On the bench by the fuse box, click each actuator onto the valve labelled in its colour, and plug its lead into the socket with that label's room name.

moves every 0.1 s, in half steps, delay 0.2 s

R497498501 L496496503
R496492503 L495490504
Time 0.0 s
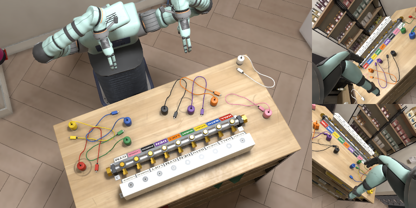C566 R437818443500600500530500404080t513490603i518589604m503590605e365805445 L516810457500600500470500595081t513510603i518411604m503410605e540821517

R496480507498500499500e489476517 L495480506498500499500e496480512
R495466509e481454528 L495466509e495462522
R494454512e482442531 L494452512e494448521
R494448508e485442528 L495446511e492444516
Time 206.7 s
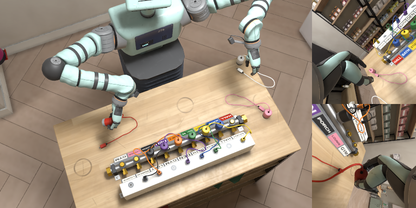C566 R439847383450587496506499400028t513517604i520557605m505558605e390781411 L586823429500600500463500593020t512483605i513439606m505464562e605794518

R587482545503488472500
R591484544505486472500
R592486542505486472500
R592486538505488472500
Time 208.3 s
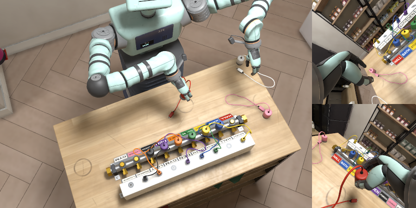C566 R521839410523597511543500410028t511517604i520557605m505558605e431789396 L587823429500600500462500593020t512483605i513439606m505464562e605794518

R597496484513488473500
R594498472513486473500t504528491
R588500459513486473500e541576495
R581508448513490477500
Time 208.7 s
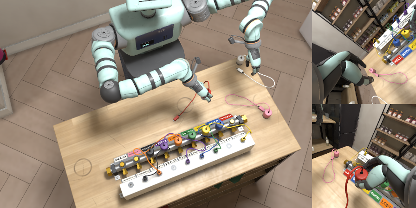C566 R543838408537590523552500415028t511517604i520557605m505558605e442800395 L587823429500600500462500593020t512483605i513439606m505464562e605794518

R576520443512492481500
R570532444508494485500
R559546449503498490500
R545558461503500494500
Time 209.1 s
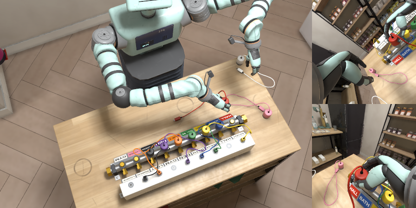C566 R564842396547581535559500420028t512517604i520557605m505558605e454816396 L587823429500600500463500593020t512483605i513439606m505464562e605794518

R532564474
R518558482
R507546491
R500530496
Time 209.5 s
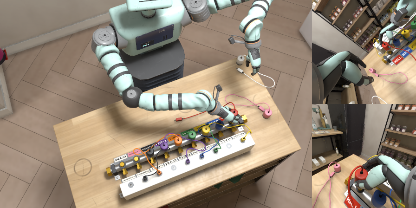C566 R571854389549579537560500420028t512517604i520557605m505558605e461823399 L587823429500600500462500593020t512483605i513439606m505464562e605794519

R498514500
hold
hold
hold
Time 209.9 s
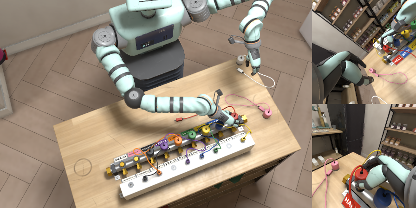C566 R572860388549579536560500420028t512517604i520557605m505558605e462827400 L587823429500600500463500593020t512483605i513439606m505464562e605794518

hold
hold
R496496501
hold
R496496501
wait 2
R496508500498500500500
R496518500
R498518500
R498514502
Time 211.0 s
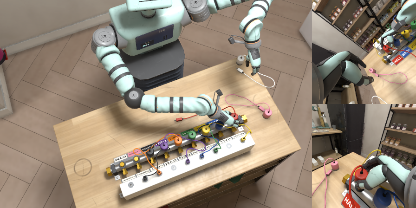C566 R572862388549579536559499420028t512517604i520557605m505558605e462829400 L587823429500600500463500593020t512483605i513439606m505464562e605794518

R496512501
R496512501
R498510502
R498508502500500502500
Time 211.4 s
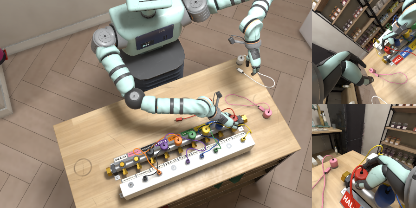C566 R572866388549579536559499420028t512517604i520557605m505558605e462831401 L587823429500600500463500593020t512483605i513439606m505464562e605794519

R498510502
R498514502
R498518502
R498520502
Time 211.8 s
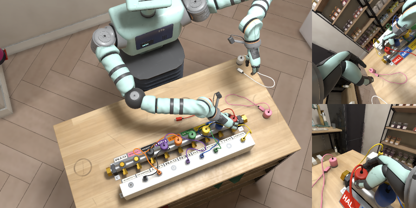C566 R572866388549580535560499420027t514517605i520557605m505558604e463831401 L586823429500600500463500593020t512483605i513439606m505464562e605794518

hold
hold
hold
hold
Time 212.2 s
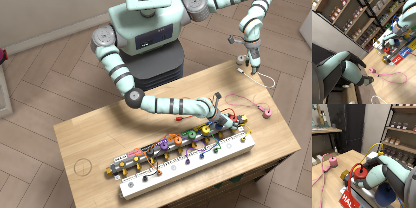C566 R572867387549579535560499420027t516517604i520558605m505558604e463831401 L586823429500600500463500593020t512483605i513439606m505464562e605794518

hold
hold
hold
hold
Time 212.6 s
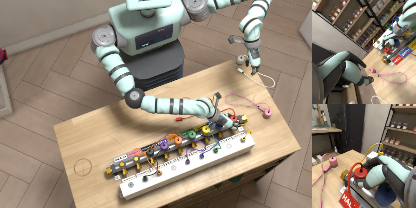C566 R572867387549579535560499420027t517517604i520558605m505557604e463831401 L586823429500600500463500593020t512483605i513439606m505464562e605794518

hold
R498516504500500500500
R496504503499500496500
R494494503497498494500
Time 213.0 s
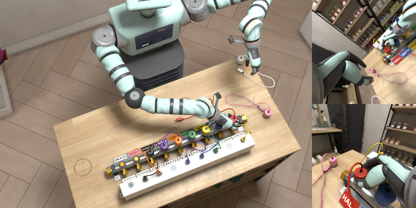C566 R572867387550579535560498420027t517517604i520558605m505557604e462832401 L586823429500600500463500593020t512483605i513439606m505464562e605794518

R496500501497498496500
R496506501498500498500
R496512501
R496516501
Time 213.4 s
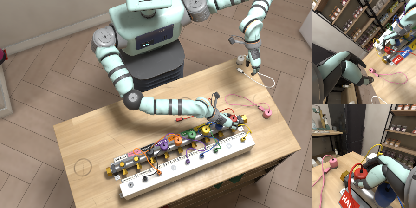C566 R572866387552578534560494420027t516517604i520558605m505557604e460833400 L587823429500600500463500593020t512483605i513439606m505464562e605794518

R498520502
R498524502
R498524502
hold
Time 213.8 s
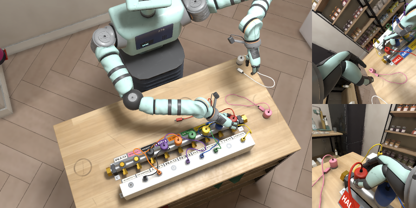C566 R572867388553578534560493420027t517518604i520558605m505558604e460833400 L586822429500600500463500593020t512483605i513439606m505464562e605794518

hold
R498508502
R498496502
R498494502
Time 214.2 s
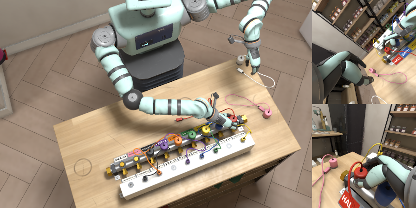C566 R572867388553578534560493420027t517518604i520558605m505558604e460833400 L586823429500600500463500593020t512483605i513439606m505464562e605794518

R496492501
R496492501
Rt501529490m500488496
hold
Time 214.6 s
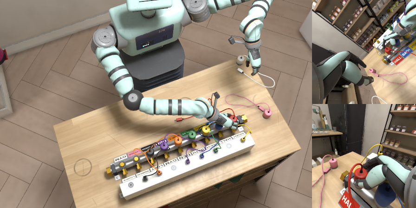C566 R572866388552578534560494420027t516517605i520558605m505557604e460832400 L587823429500600500462500593020t512483605i513439606m505464562e605794518

hold
R496496501t500515496i499492498m500494498
R496498501t499500500i500499500m500499500e503510504
Rt500499500i500501500m500501500
Rt500499500i500502500m500502500
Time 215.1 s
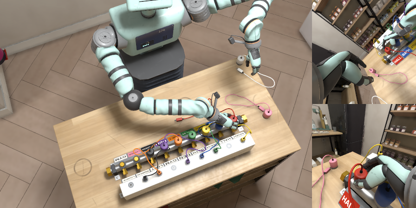C566 R572866387552578534560494420028t516517605i519558605m505558604e460832400 L587823429500600500463500593020t512483605i513439606m505464562e605794518

Rt500499500i500502500m500502500
Rt500498500i500503500m500503500
R494490499t499493499i500508500m500510500
R490480499t498491500i500511500m500512501
R486466496t498493500
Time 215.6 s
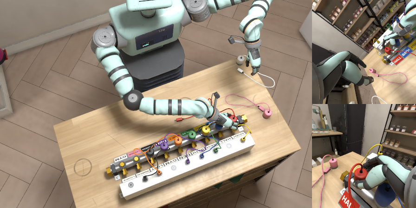C566 R572866387552578534560494420035t516514605i520562605m505561605e460833400 L587823429500600500463500593020t512483605i513439606m505464562e605794519

R485452494t498497500m501504500
R481442492
R481442492
R485452494
